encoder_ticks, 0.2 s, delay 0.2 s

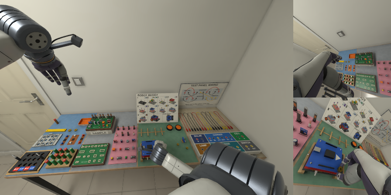R joints -22 22 -10 126 -19 -86 70, 344 -314 92, 0 -1 -100, 64 -77 0, 9, tips 15 30 124, 16 63 125, 6 45 63, -10 41 58, -22 40 52. L joints 107 12 -74 78 68 -96 61, 611 -8 590, 0 0 -100, -100 0 0, 96, tips 15 12 123, 21 -106 124, 4 -106 125, -13 -107 122, -28 -104 102. Torso joints 859. Base. Camera 117 -54 788, 65 -50 -57, -61 -80 0
1793,2299,1934,3477,1834,1071,2841,9,15,30,124,16,63,125,6,45,63,-10,41,58,-22,40,52,3260,2188,1207,2932,2821,951,2747,96,15,12,123,21,-106,124,4,-106,125,-13,-107,122,-28,-104,102,859,0,0,2048

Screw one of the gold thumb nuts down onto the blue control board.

1695,2669,1926,3472,2181,1515,2557,9,15,30,124,15,62,126,6,43,71,-10,40,64,-21,39,57,3261,2187,1207,2932,2821,951,2747,96,15,12,123,21,-106,124,4,-106,125,-13,-107,122,-28,-104,102,859,0,0,2048
